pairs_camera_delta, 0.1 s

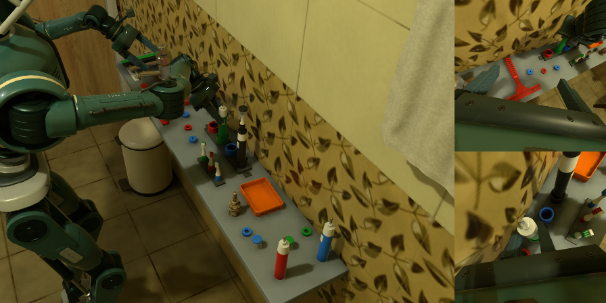R -17 -112 1447, 59 73 35, -36 63 -69, 27. L -262 -316 1506, 76 54 36, -13 67 -73, 110. Camera 1003, 0 -74 -67

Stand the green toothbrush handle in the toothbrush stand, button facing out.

R: position x=+0 y=+3 z=+3 rotation rx=+0.0 ry=+0.0 rz=-0.1 grip=-27 | L: position x=+0 y=+0 z=+0
